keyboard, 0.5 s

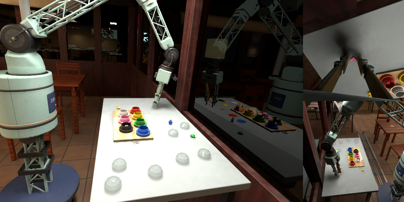R 54 367 1091, -21 98 4, -20 0 -98, 39. Base. Camera 385, 2 31 95, 100 -7 0

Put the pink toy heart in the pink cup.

> r10 s1 x19
